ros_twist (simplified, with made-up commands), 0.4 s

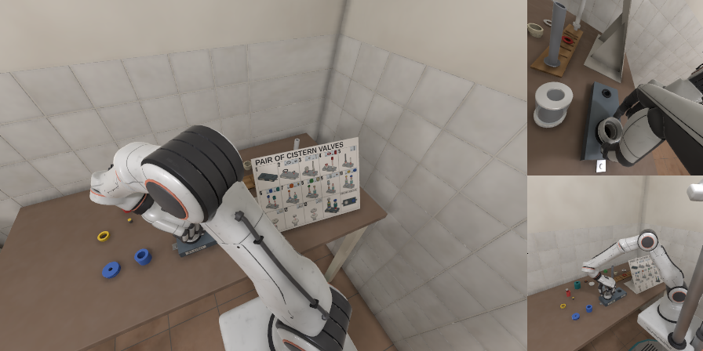R 471 212 65, 0 0 -100, -40 -92 0, 38, tips 22 26 177, 21 107 178, 9 63 91, -14 59 81, -31 58 73. Base. Camera 16 126 737, 64 -28 -71, -40 -92 0

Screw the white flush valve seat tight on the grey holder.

twist: {linear: {x: 0.002, y: 0.000, z: 0.002}, angular: {x: 0.01, y: 0.00, z: 1.92}}
gripper: {position: 0.040}
thumb: {thumb_x: -0.003, thumb_y: -0.001, thumb_z: 0.000}
index: {index_x: 0.000, index_y: 0.000, index_z: 0.000}
middle: {middle_x: 0.000, middle_y: -0.002, middle_z: 0.026}
ring: {ring_x: -0.002, ring_y: -0.003, ring_z: 0.022}
little: {little_x: 0.004, little_y: -0.010, little_z: 0.018}
cmd_vel: {linear: {x: 0.000, y: 0.000}, angular: {z: 0.000}}
